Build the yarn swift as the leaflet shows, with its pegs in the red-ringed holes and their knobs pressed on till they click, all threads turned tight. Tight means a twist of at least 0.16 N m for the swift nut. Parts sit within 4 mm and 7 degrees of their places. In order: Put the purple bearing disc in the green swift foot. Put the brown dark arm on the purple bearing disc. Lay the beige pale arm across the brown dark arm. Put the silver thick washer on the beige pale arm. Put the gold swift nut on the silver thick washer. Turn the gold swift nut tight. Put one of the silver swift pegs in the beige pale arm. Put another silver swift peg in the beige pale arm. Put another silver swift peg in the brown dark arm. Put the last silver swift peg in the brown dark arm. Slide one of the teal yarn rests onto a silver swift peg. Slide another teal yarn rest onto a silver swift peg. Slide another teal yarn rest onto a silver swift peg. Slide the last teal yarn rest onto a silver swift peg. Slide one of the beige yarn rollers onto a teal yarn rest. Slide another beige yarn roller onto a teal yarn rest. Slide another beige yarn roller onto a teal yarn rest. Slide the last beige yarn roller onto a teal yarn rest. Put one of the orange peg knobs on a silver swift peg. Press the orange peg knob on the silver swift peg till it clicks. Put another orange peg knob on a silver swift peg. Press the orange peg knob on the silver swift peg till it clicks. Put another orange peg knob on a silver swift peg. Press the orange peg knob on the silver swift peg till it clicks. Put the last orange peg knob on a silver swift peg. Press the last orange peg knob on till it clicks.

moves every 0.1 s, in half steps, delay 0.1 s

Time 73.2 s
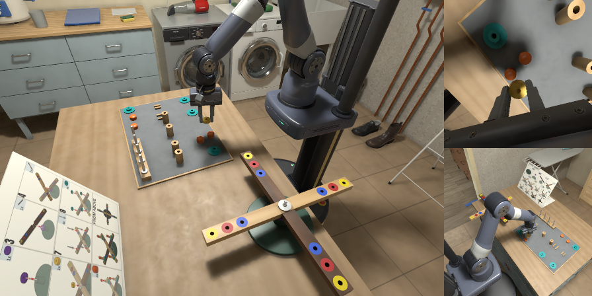C542 R491638432499600500402499480029e544518460

R553472411498464501500
R553472411499464498500
R553474413499464498500
R553474411498464501500
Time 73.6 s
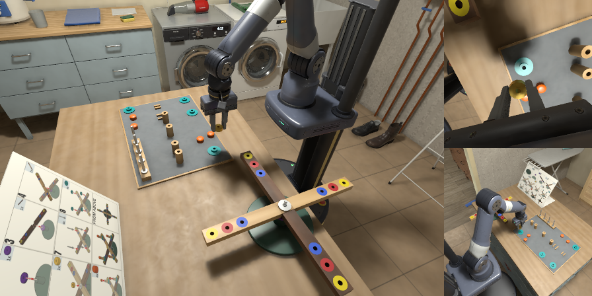C542 R503632413499600500411500454029e552516453

R553474411498464501500
R553474411499464498500
R552476414499464498500
R553476411498464501500
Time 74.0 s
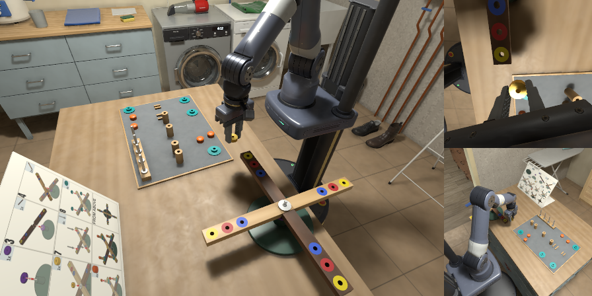C542 R515627393499600500427500431029e557517446

R553476411498464501500
R552478409499464498500
R551480412499466498500
R553480413498464501500
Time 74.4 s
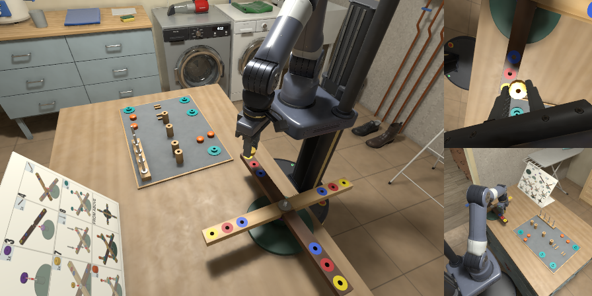C542 R528622370500600500451500413029e561521437

R555478411498464501500
R553480411500464500500
R548484417499466498500
R544488426498470499500
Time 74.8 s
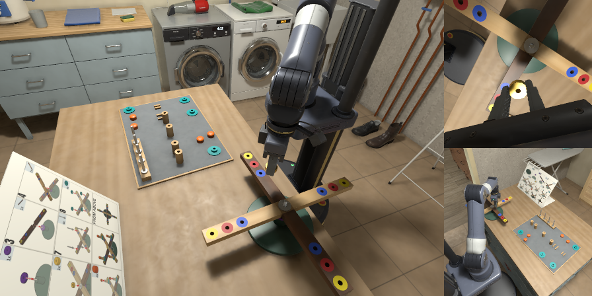C542 R539618353499600500474500403029e565527426

R535494443498480501500
R523500463
R510502485500498500500
R504502499
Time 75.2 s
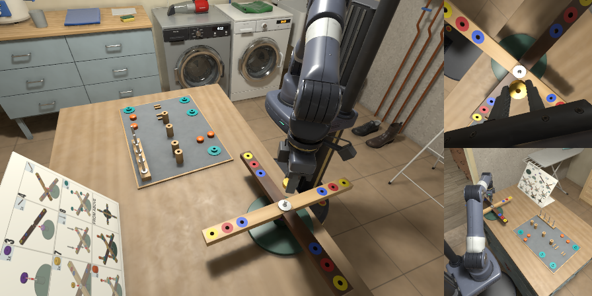C542 R546618341499600500486500401029e567532420

R499500502
hold
hold
hold
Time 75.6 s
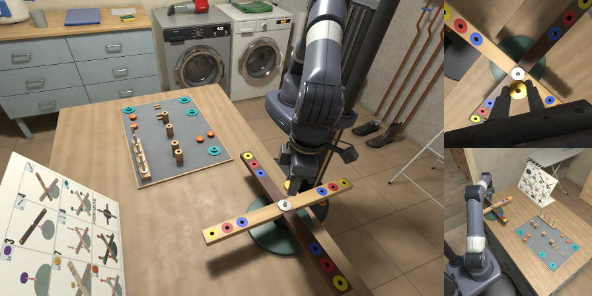C542 R546618341499600500486500401029e567532420

hold
hold
R499498504
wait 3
R501512504
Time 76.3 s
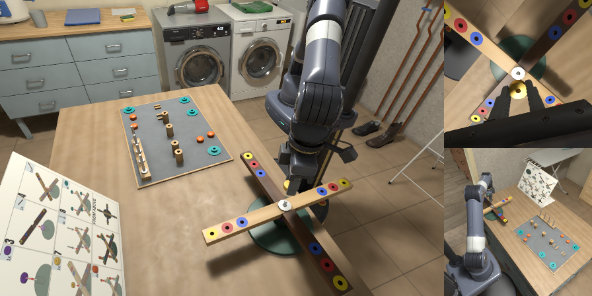C542 R546618342499600500486500401029e566532420

R501528504
R501534502
R501532502498500499500
R501532502
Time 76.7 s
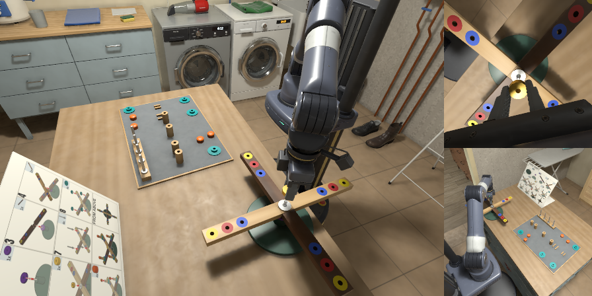C542 R546625342500600499486499401029e566534418

R501530504
R501526504
R501516502
R501512502
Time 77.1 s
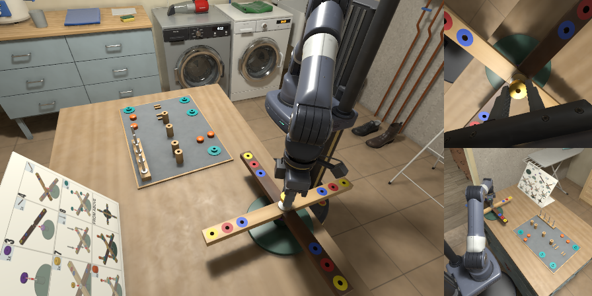C542 R546631342500600499486499401029e565535417

R501510502
R499512502
R499508502
hold
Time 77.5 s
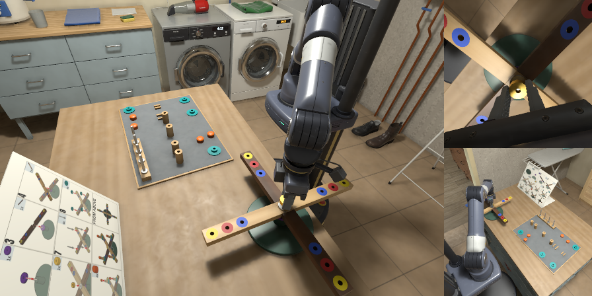C542 R546634342500600499486499401029e565537416

R499500504
hold
hold
R499500504501542502500
R499500504501586502500
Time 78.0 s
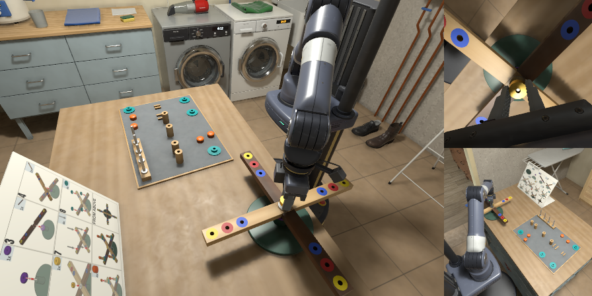C542 R546634342500600499465499406029e565536416

R499500504500602500500
R499500504502602499500
R499500504502602499500
R499500504502604499500
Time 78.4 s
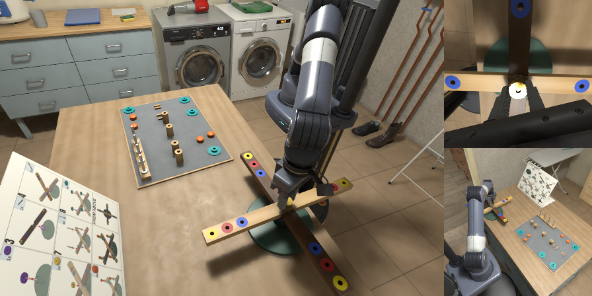C542 R546634342500600499410499456029e565536416

R499500504502602499500
R499500504502606499500
R499498504502606499500
R500498506500604500500
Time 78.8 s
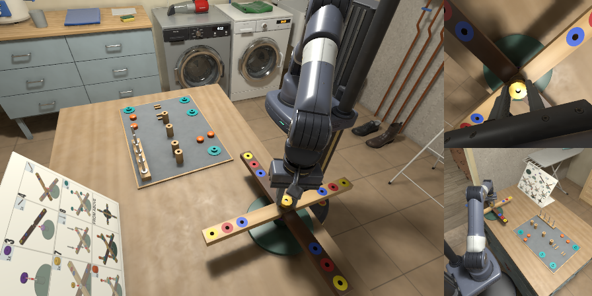C542 R546634342499600499403499523029e565537416

R502498506500602500500
R502498506501604498500
R501498504499602498500
R501498504499602498500
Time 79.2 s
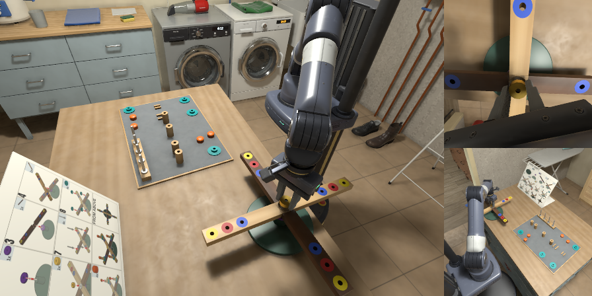C542 R546634342499600499445500584029e565537416

R501498504499604498500
R501498504499604498500
R501498504499604498500
R501498504499604498500
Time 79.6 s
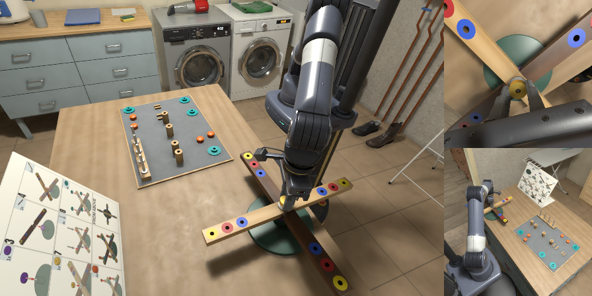C542 R546634342499600500521500598029e565537416

R501498504500602500500
R501498504500604500500
R501498504500602500500
R501498504500602500500
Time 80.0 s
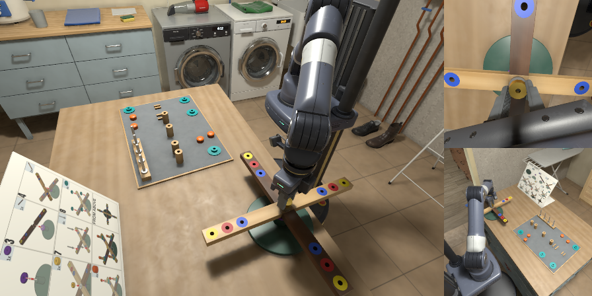C542 R546634342500600500583500556029e565537416

R501498502498602501500
R501498502500596500500
R501498502500560500500
R501498502498520501500
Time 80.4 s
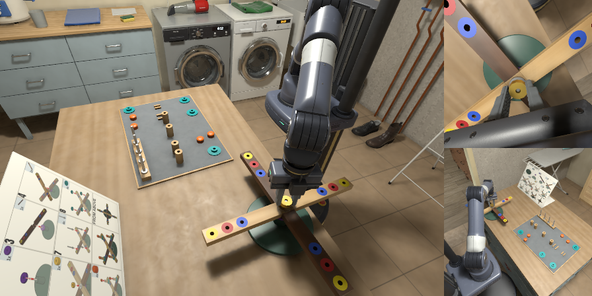C542 R546634342500600500600500494029e565537416

hold
hold
R501498502500500500510
hold
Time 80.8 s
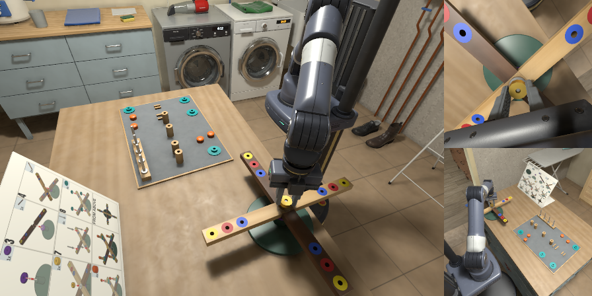C542 R546634342500600500600500494038e565537416

hold
hold
R501498502498492501500
R501498502498456501500
R501498502500416500500
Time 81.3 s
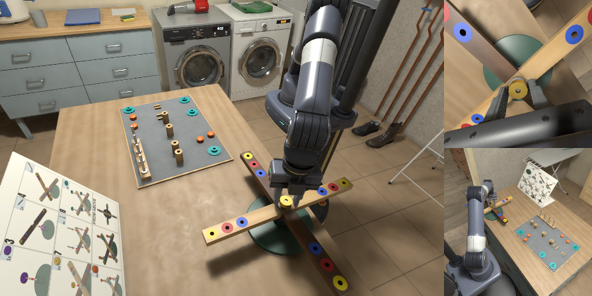C542 R546634342500600499600500508039e565537416

R501498504500398500500
R501498502500396500500
R501498502500392500500
R501500502500394500500
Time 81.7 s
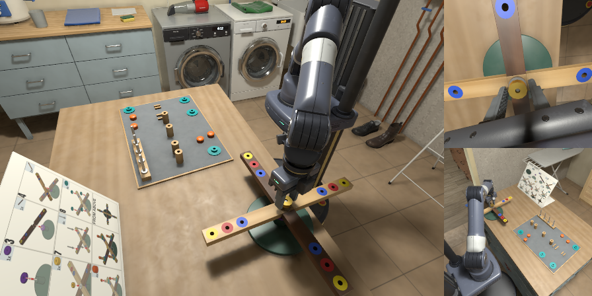C542 R546634342500600500572500570039e565537416

R501498502500394500500
R501498502500396500500
R501498502500394500500
R499498502500394500500
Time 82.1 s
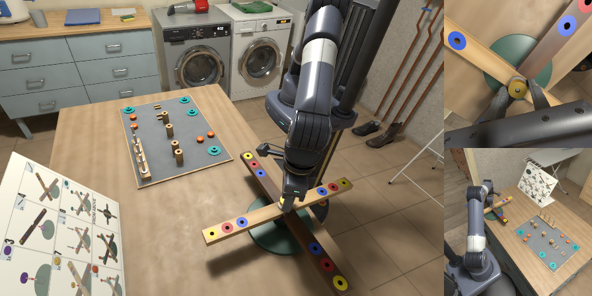C542 R546634342500600500499500600039e565537416

R499498502500396500500
R501498502500396500500
R501498502500394500500
R501498502500392500500
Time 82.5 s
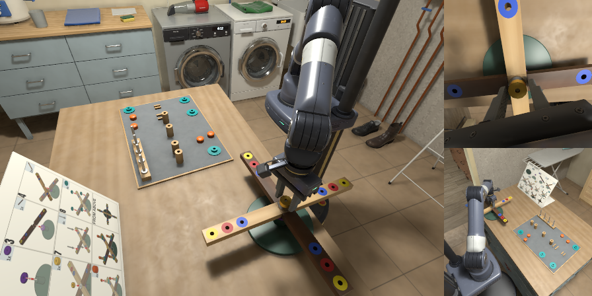C542 R546634342499600500428500569039e565537416

R501498504500394500500
R501500504500394500500
R501500502500392500500
R501498502500396500500
